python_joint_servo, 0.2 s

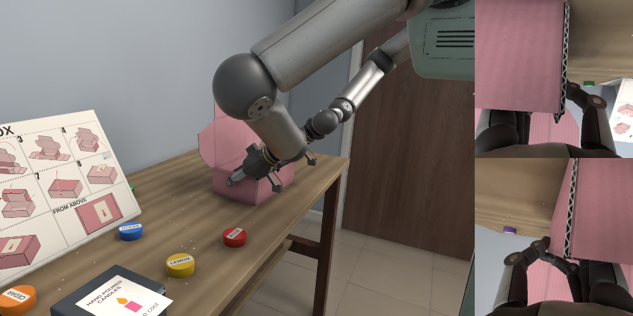R joints 59 33 -113 105 11 -67 -9, 548 -80 65, 76 6 -65, -24 95 -19, 4, tips 0 -12 144, 23 17 143, 0 9 146, -23 -19 135. L joints 47 42 -106 108 31 -64 -15, 527 144 57, 76 0 -65, 0 100 0, 15, tips 0 17 144, 23 -32 146, 0 -16 147, -23 -9 147. Torso joints 846. Base. Camera -56 866 423, 59 -75 -30, -78 -63 2
right.servo_j([1.030, 0.581, -1.980, 1.828, 0.197, -1.165, -0.153])
right.gripper.move(0.004)
right.move_thumb(0.000, -0.012, 0.144)
right.move_index(0.023, 0.017, 0.143)
right.move_middle(0.000, 0.009, 0.146)
right.move_ring(-0.023, -0.019, 0.135)
left.servo_j([0.823, 0.741, -1.857, 1.889, 0.534, -1.117, -0.268])
left.gripper.move(0.015)
left.move_thumb(0.000, 0.017, 0.144)
left.move_index(0.023, -0.032, 0.146)
left.move_middle(0.000, -0.016, 0.147)
left.move_ring(-0.023, -0.009, 0.147)
torso.move(0.846)
base.move(0.000, 0.000, 0.000)

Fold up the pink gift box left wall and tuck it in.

right.servo_j([1.011, 0.571, -1.975, 1.805, 0.174, -1.150, -0.149])
right.gripper.move(0.000)
right.move_thumb(0.000, 0.014, 0.128)
right.move_index(0.023, 0.014, 0.142)
right.move_middle(0.000, -0.008, 0.139)
right.move_ring(-0.023, -0.013, 0.140)
left.servo_j([0.806, 0.746, -1.839, 1.869, 0.493, -1.111, -0.250])
left.gripper.move(0.000)
left.move_thumb(0.000, 0.016, 0.144)
left.move_index(0.023, -0.033, 0.146)
left.move_middle(0.000, -0.011, 0.146)
left.move_ring(-0.023, -0.003, 0.145)
torso.move(0.844)
